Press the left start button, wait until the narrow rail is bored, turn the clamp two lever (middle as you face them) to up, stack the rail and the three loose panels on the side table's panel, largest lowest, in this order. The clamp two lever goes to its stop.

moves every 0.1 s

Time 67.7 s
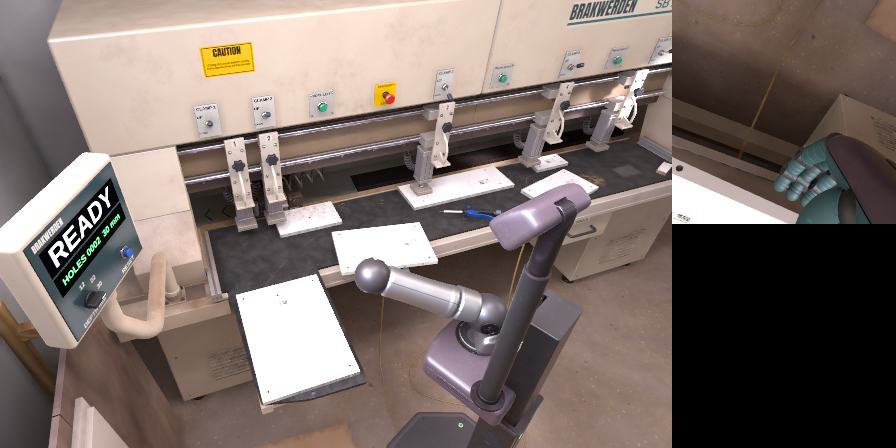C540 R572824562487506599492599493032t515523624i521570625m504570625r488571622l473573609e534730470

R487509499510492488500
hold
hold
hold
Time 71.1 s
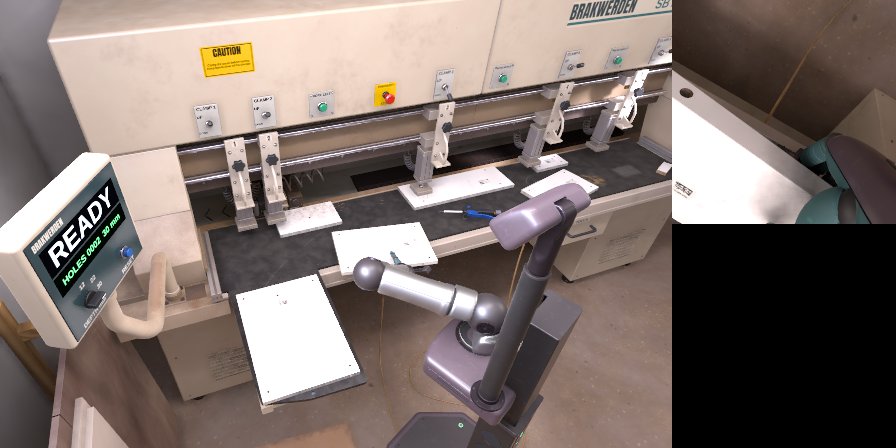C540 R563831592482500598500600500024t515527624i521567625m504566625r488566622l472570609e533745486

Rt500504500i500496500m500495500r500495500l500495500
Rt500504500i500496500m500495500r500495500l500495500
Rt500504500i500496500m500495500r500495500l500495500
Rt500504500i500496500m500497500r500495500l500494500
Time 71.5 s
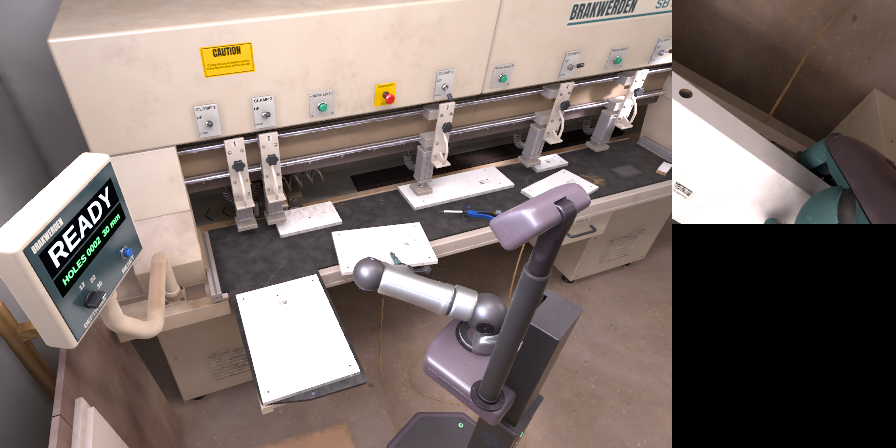C540 R563831592482500598500600500016t515531625i521562625m504562626r488561622l472564609e533745486

Rt500499500i500496500m500500499r500499500l500494500
Ri500495500l500494500
Rt501509498i500497499m500496499r500497499l500499500
Rt502523493i500492497m500493498r500496498l501498499
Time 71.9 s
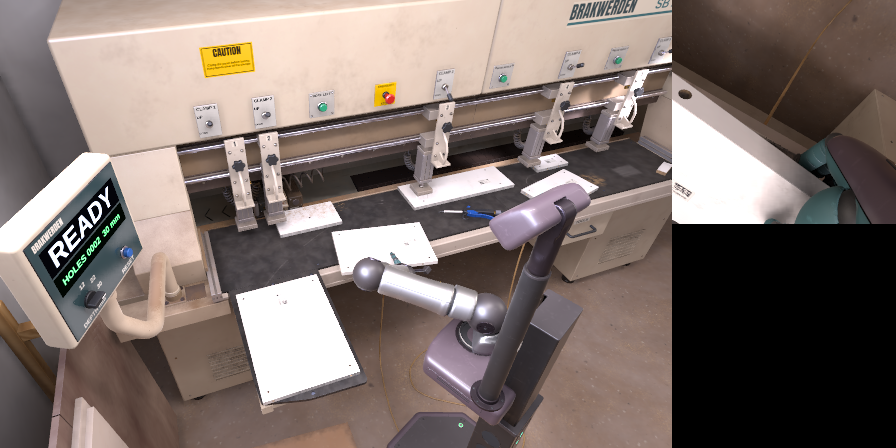C540 R563831592482500598500600500016t515530625i521560626m504561625r488561622l472560610e533745486

Rt504534486i499485494m500490497r500495498l501497499
R501498500501500500500t504535484i499483493m500489496r501494498
R501493500507500500500i499482493m500488495
R501487500514500500500
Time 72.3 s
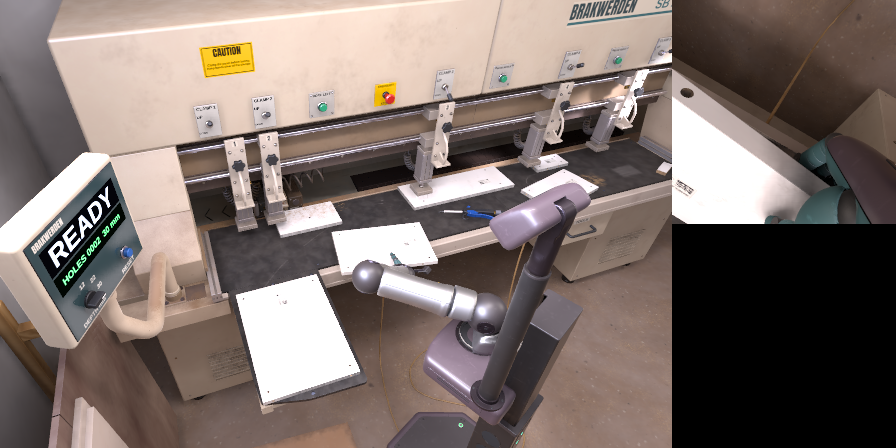C540 R563830592482497598501600503012t515534624i521561625m503561626r488561622l472560610e532746484

R501481500519500500500
R501477499521500501500
R502475492518500501500
R504476483514500501500
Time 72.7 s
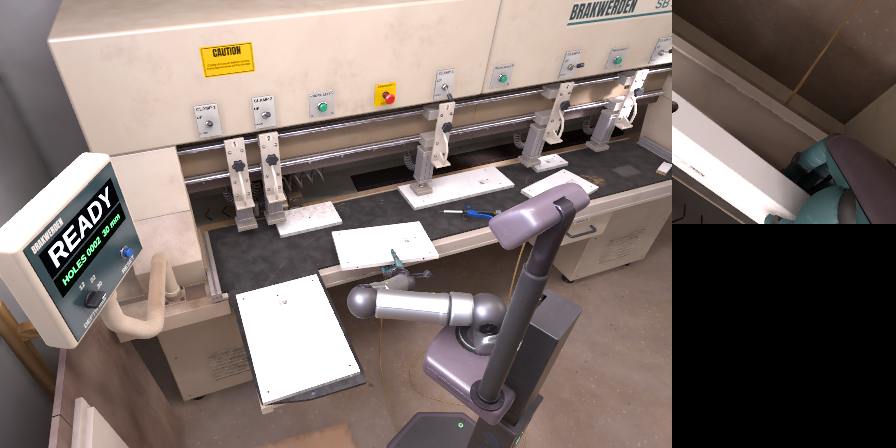C540 R564824591482479596501598522014t516535624i522563626m503563626r488562622l473558609e529761473

R506476473t503532485i498478491m502484493l500498500
R507478466
R507480463
R507481464
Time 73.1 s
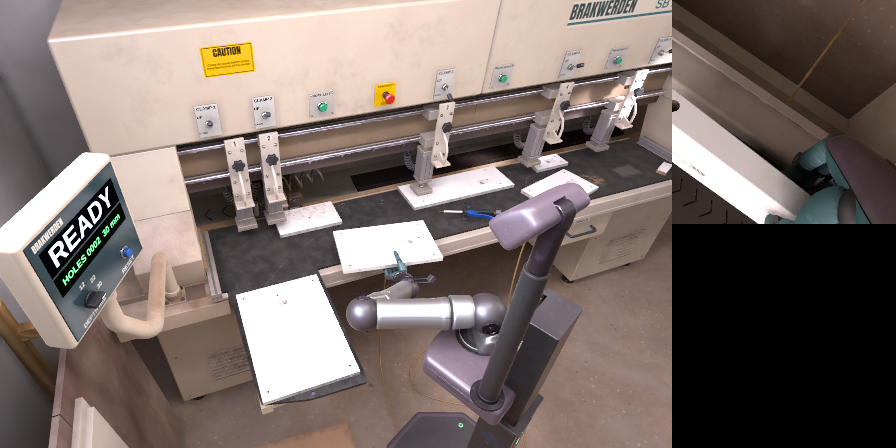C540 R566818580482475595501597526014t516535624i520563626m504563626r488562622l472557609e529761462

R505486474
R504490486
hold
Rt502531486m501483493
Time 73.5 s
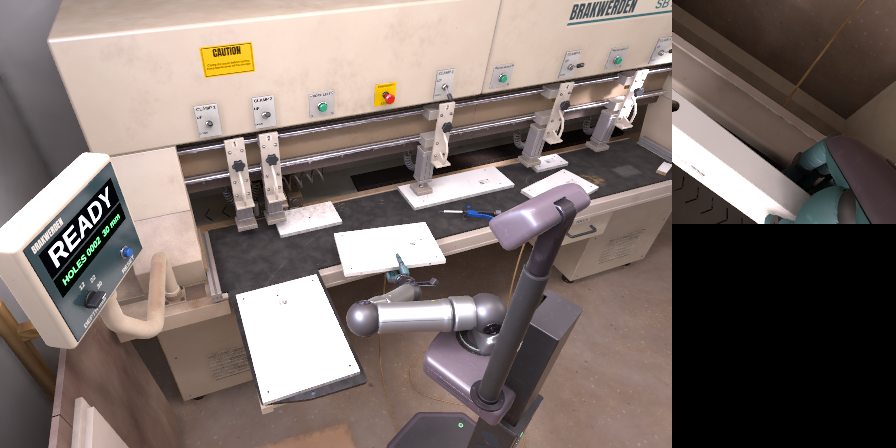C540 R566815575482475595501597526014t516535624i520563626m504563626r488562622l472557609e529758455

hold
R501497500
hold
hold
B498499503
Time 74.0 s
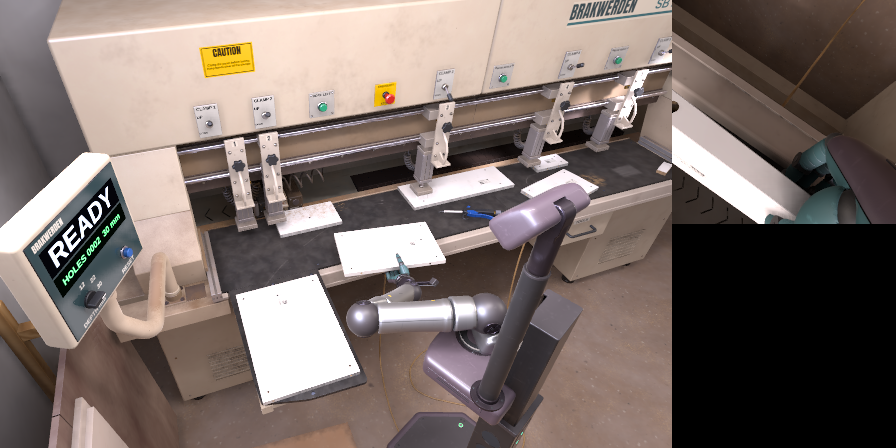C540 R566815575482475595501597526014t516535624i520563626m505563626r488562622l472557610e529758455

B493496512
R502497500 B485491526
B477486540
Rm500483492l502498499 B470481552
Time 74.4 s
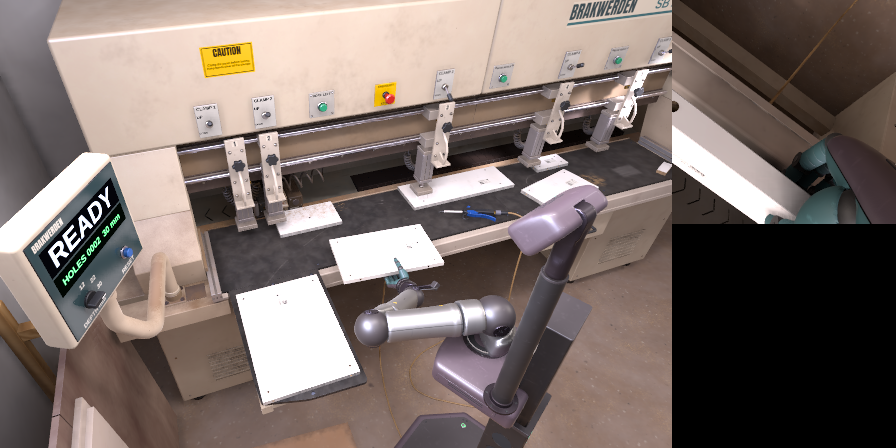C540 R564815568474475593499597526014t516535624i520563626m505563626r488562622l472557610e535758447

R502497500504500502500 B464478561
B460475568
R501498501504500503500 B457473573
Re500502500 B456472576
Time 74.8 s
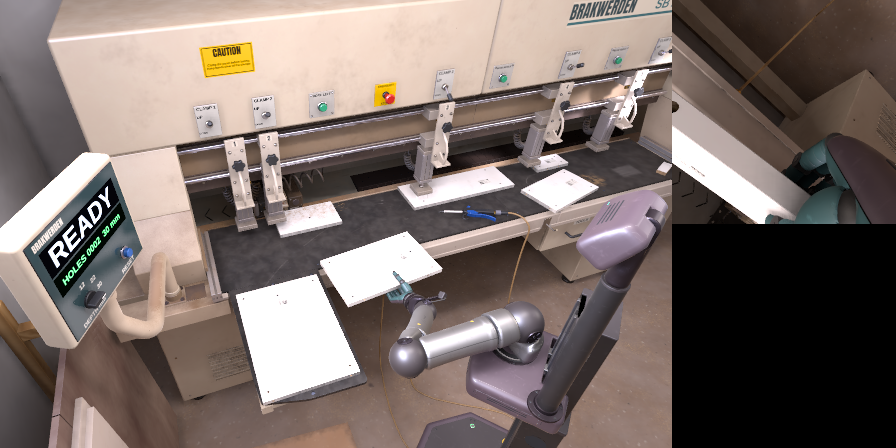C540 R562815551458474587494596526014t515535624i520563626m504563626r488562622l474557609e557759425

Rt501530486l500499500 B457472576
R501497502503500502500 B459473573
B462475567
B466478559
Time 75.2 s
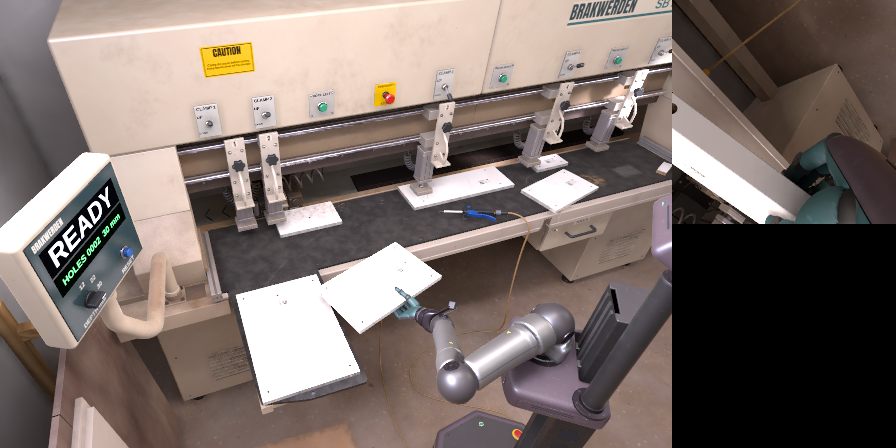C540 R563815530438473574487596524014t515534624i520563626m504563626r488562622l473557609e585759408

R501497501 B472482549
B478487538
B486492525
B494497511
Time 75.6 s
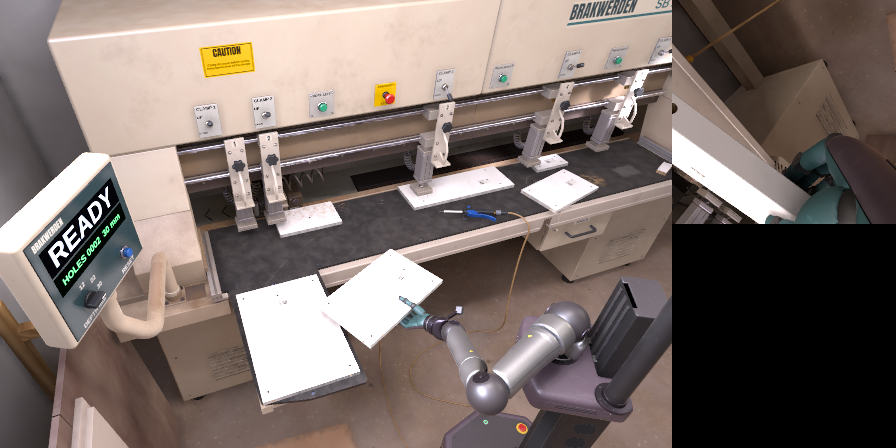C540 R565815521431473567485596523014t515534624i520563626m504563626r488562622l473557609e602760401

hold
hold
R491497503502492503500t502530487m500482492l499498499 B500500501
R483497505502484503500
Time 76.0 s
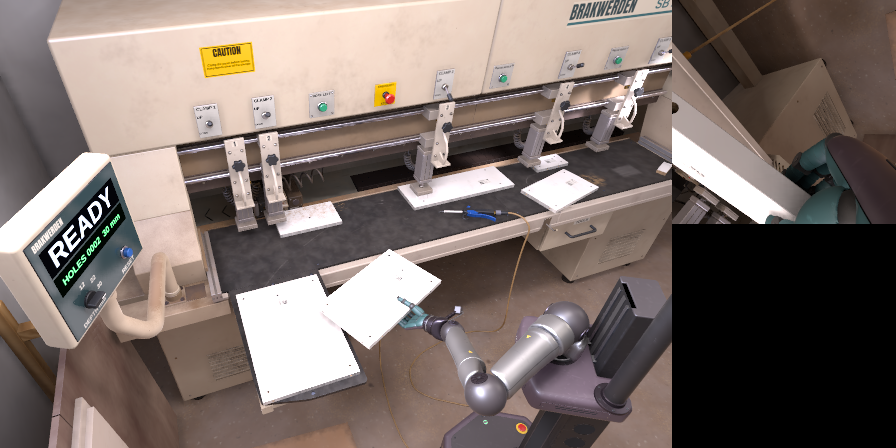C540 R564815521430473566485596523014t515534624i520563626m504563626r488562622l473557609e602760401

R474498506501478503500e479510531
R470499507501475503500
R469499507501474503500
R469498508501474503500
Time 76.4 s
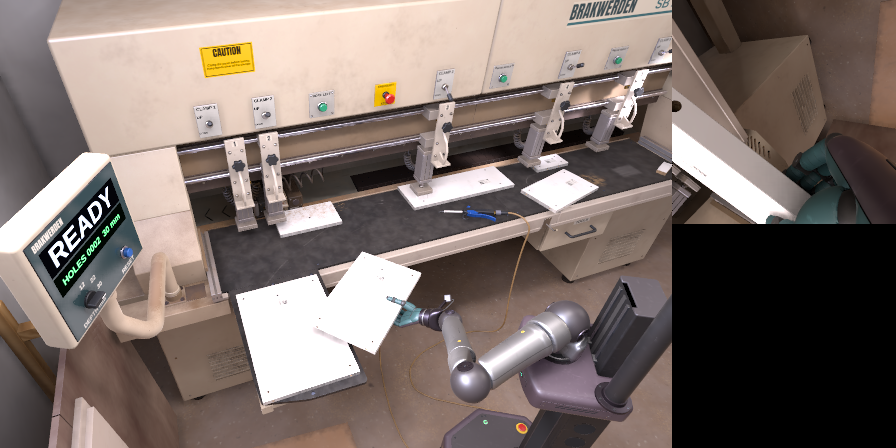C540 R553816521414472544478596518014t514534624i520563626m502563626r488561622l472557609e595764411

R469498507501474504500
R469498508500474504500i500477491m503482491r500494498l501499500
R468498508500474504500
R468498508500474503500
